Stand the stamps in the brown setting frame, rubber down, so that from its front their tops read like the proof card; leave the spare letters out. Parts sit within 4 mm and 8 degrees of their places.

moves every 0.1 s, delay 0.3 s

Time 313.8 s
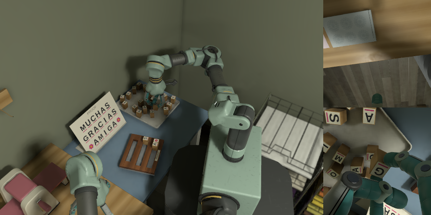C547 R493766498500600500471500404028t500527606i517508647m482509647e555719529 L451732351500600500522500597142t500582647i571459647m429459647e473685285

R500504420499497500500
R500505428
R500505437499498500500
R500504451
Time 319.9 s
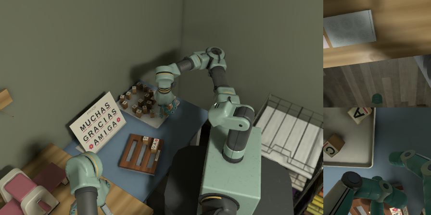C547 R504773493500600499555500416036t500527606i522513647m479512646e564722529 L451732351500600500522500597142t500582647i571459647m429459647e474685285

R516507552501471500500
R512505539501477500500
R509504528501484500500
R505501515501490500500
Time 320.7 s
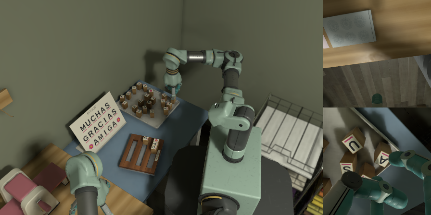C547 R513777527500600499593500464036t500527606i522513647m479512646e583725528 L451732351500600500522500597142t500582647i571459647m429459647e474685285

hold
hold
hold
R500498498
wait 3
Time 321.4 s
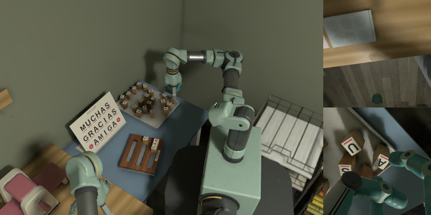C547 R513777528500600500594500466036t500527606i522513647m479512646e583725528 L451732351500600500522500597142t500582647i571459647m429459647e474685285

hold
R500503499
R498508499500499500500
R498512500500498500500
R499512500
R500510499
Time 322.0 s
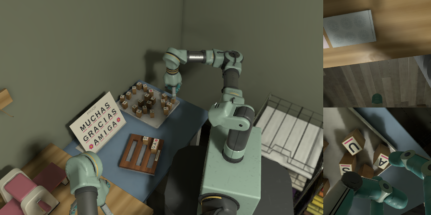C547 R513777527500600500594500466036t500527606i522513647m479512646e583725528 L451732351500600500522500597142t500582647i571459647m429459647e474685285

R501508499
hold
hold
hold
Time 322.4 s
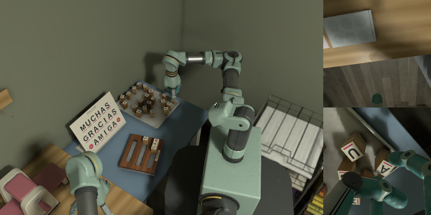C547 R512781528500600500595500468035t500527606i522513647m479512646e582725528 L450732351500600500522500597142t500582647i571459647m429459647e474685285

R501499499
hold
hold
Ri495497500m505497500
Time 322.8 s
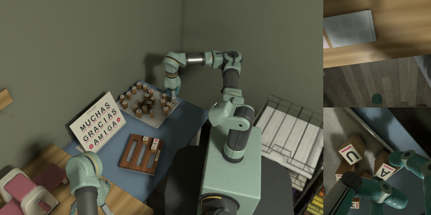C547 R512783528500600500595500468036t500527606i522513647m479512646e583725528 L451732351500600500522500597142t500582647i571459647m429459647e474685285

hold
Rm504498500
Ri496498500m503499500
Ri494498499m505499499
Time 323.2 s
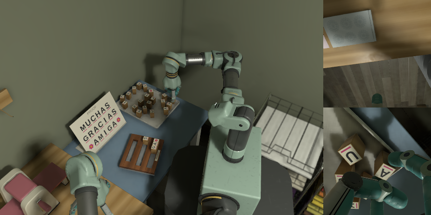C547 R512783528500600500595500468033t500527606i520512647m480511647e583725528 L451732351500600500522500597142t500582647i571459647m429459647e474685285

Ri492497498m507498499
Ri491497497m508498498
Ri490497496m510498497
Ri489498495m511498496
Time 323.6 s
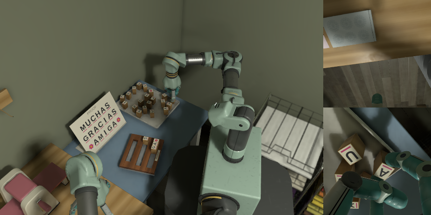C547 R512783528500600500595500468030t500527606i518510648m482510647e583725528 L451732351500600500522500597142t500582647i571459647m429459647e474685285

hold
hold
hold
hold
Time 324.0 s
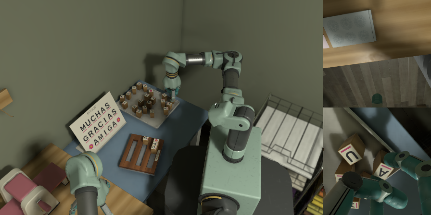C547 R512783528500600500595500468029t500527606i517508647m482509648e583725528 L451732351500600500522500597142t500582647i571459647m429459647e474685285

R501492499
R501484499
R500472499
R500464497500501500500
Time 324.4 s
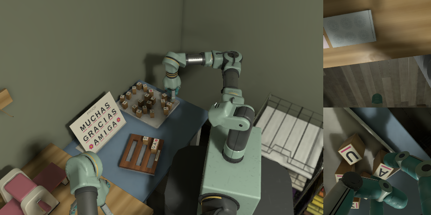C547 R512783528500600500595500468028t500527606i517508647m482509648e583725528 L451732351500600500522500597142t500582647i571459647m429459647e474685285

R497461492500504500500
R494464484500508500500
R488473470500517500500e479491503
R482484456500525500500e472491502
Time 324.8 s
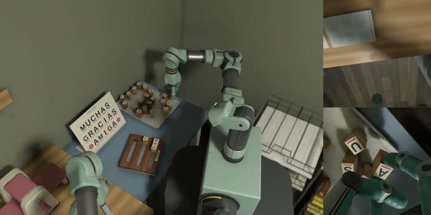C547 R512775527500600500594500467029t500527606i517508647m482509648e582725528 L451732351500600500522500597142t500582647i571459647m429459647e474685285

R475492442500533500500e462490503
R472497433500539500500e452490502
R469498427500542500500e442490500
R469498424500545500500
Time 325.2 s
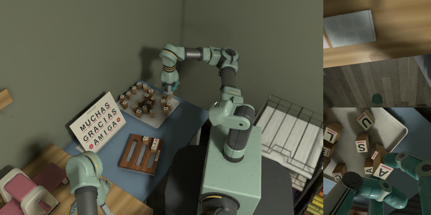C547 R508767518500600500586500449028t500527606i517508647m482509648e577722529 L451732351500600500522500597142t500582647i571459647m429459647e473685285

R469499422500545500500
R470501421499545500500
R471503423499544500500
R472504426499543500500
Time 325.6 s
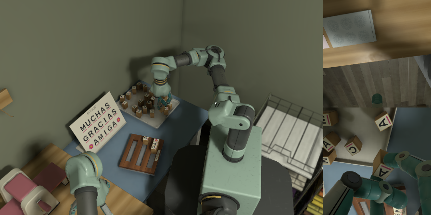C547 R497766495500600501554501416028t500527606i517508647m482509648e560719529 L450732351500600500522500597142t500582647i571459647m429459647e473685285

R475505432499539500500
R478505440499534501500
R484504454499526501500
R489502468500519501500
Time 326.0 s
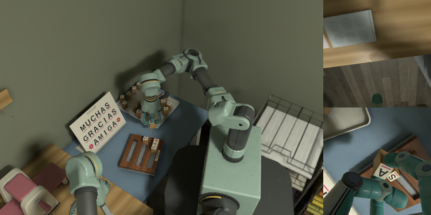C547 R487768470500600501508501400028t500527606i517508647m482509648e534720524 L450732351500600500522500597142t500582647i571459647m429459647e473685285

R494501482500511500500
hold
hold
R501499499
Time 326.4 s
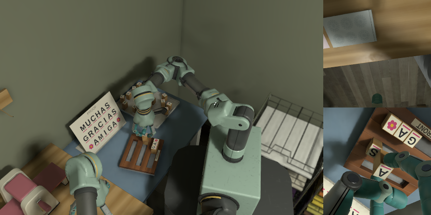C547 R482769455500600500479500402028t500527606i517508647m482509648e517723515 L450732351500600500522500597142t500582647i571459647m429459647e473685285

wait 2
R502501500500502503500
R503503500500505506500
R503509500
R502513500
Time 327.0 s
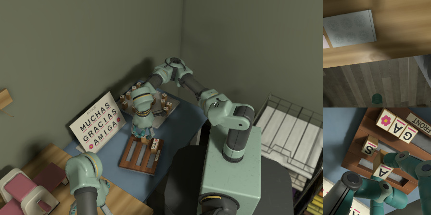C547 R481769454500600500477500403028t500527606i517508647m482509648e514724514 L450732351500600500522500597142t500582647i571459647m429459647e473685285

R501518500
R501521500
R501519501
R502516501
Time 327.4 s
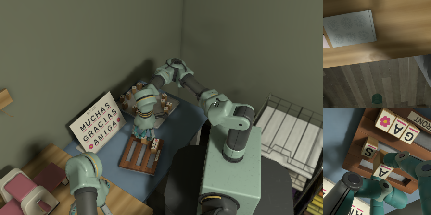C547 R481772454495600501473499404028t500527606i517508647m482509648e516726514 L451732351500600500522500597142t500582647i571459647m429459647e473685285

R501511501
R502508501
hold
R501502500
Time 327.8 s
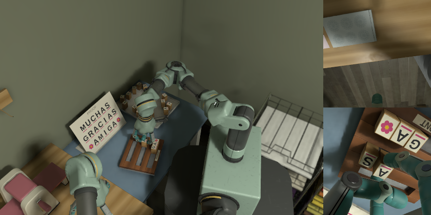C547 R481778454495600500473499404028t500527606i517508647m482509648e517730515 L450732351500600500522500597142t500582647i571459647m429459647e473685285

R501500500
hold
hold
hold
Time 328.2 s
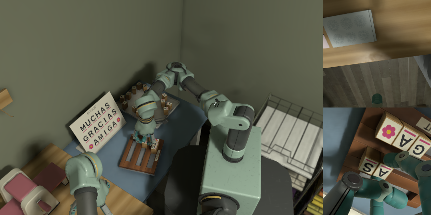C547 R482781454495600500473499404028t500527606i517508647m482509648e517732515 L450732351500600500522500597142t500582647i571459647m429459647e473685285

hold
hold
R501499501
hold
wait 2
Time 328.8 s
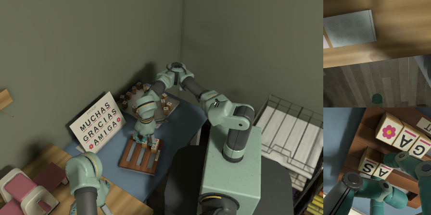C547 R482781454495600500473499404028t500527606i517508647m482509648e517732515 L450732351500600500522500597142t500582647i571459647m429459647e473685285

hold
Ri506503500m496503500
Ri510506500m493504500
Ri509505499m490505500
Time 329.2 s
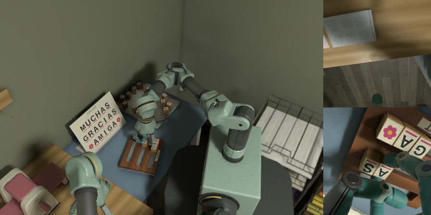C547 R482781455495600500473499404028t500527606i517508647m482509648e518732515 L450732351500600500522500597142t500582647i571459647m429459647e473685285

Ri506504500m494503500
Ri502501500m501500500
Ri499500502m504498500
Ri497499503
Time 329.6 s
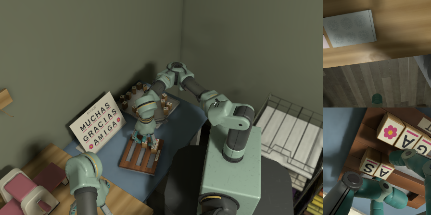C547 R481781455495600500472499404039t500527606i524512646m475513648e518732515 L450732351500600500522500597142t500582647i571459647m429459647e473685285

Ri494497502m503498500
Ri494496501
Ri497498500m501500500
Ri501501499m500500499
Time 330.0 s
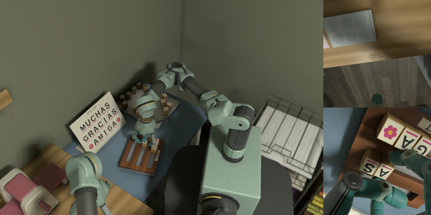C547 R482781455495600500472499404036t500527606i523512648m478512648e518732515 L450732351500600500522500597142t500582647i571459647m429459647e473685285

hold
Ri503502498
Ri502501499m500501500
R501496500i501501500
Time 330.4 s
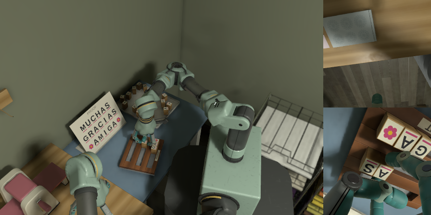C547 R482781455495600500473499404033t500527606i519510648m479512647e518732515 L450732351500600500522500597142t500582647i571459647m429459647e473685285

R501490500
R500483503
R499478508500501500500
R497478520500502499500
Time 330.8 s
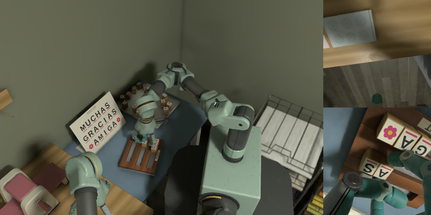C547 R482781455495600500473499404035t500527606i521512647m479512647e518732515 L450732351500600500522500597142t500582647i571459647m429459647e473685285

R494484536500503499500
R490490551500504499500
R488497563500505498500
R486501569500506498500
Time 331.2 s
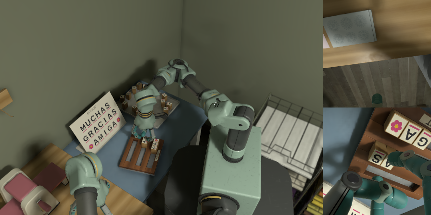C547 R481775458495600501471499404035t500527606i521512647m479512647e519728516 L450732350500600500522500597142t500582647i571459647m429459647e473685285

R486504571500506498500
R487506568500506498500
R488507562500505499500
R490506551500505499500
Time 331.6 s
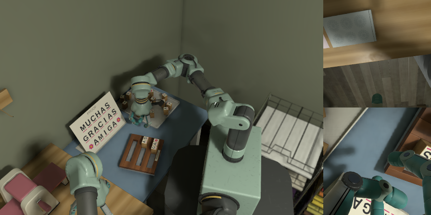C547 R476774478498600500466499406035t500527606i521512647m479512647e530726522 L451732351500600500522500597142t500582647i571459647m429459647e473685285

R493505538
R496503524
R499501512501501500500
R500499504
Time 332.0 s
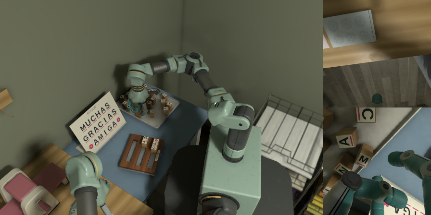C547 R472776498500600499460499408035t500527606i521512647m479512647e537725525 L451732351500600500522500597142t500582647i571459647m429459647e473685285

hold
hold
hold
hold
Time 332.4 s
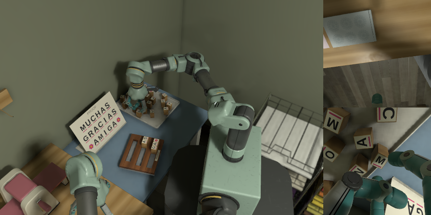C547 R472777503500600500459500409035t500527606i521512647m479512647e538725525 L451732351500600500522500597142t500582647i571459647m429459647e473685285

hold
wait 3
R501503500500499500500
R502508501500498500500
R502512502
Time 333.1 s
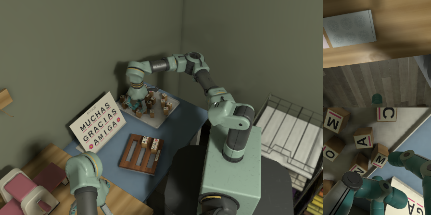C547 R472777503500600500459500409035t500527606i521512647m479512647e538725525 L451732351500600500522500597142t500582647i571459647m429459647e473685285

R502513501
R501511500
R501508499
hold
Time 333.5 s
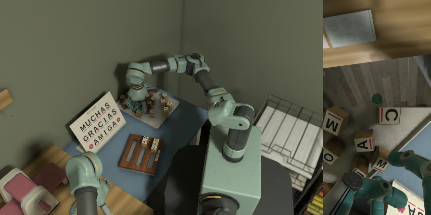C547 R472780503500600500461500408035t500527606i521512647m479512647e539726525 L450732351500600500522500597142t500582647i571459647m429459647e473685285

hold
hold
hold
Ri495497500m504497500
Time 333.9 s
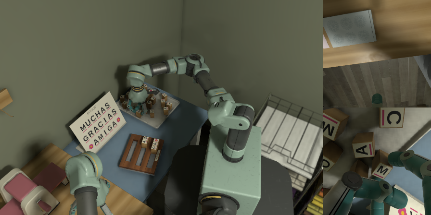C547 R472783503500600500461500408035t500527606i521512647m479512647e539728525 L450732351500600500522500597142t500582647i571459647m429459647e473685285

hold
hold
Ri496498499m504498499
Ri495498498m506498498
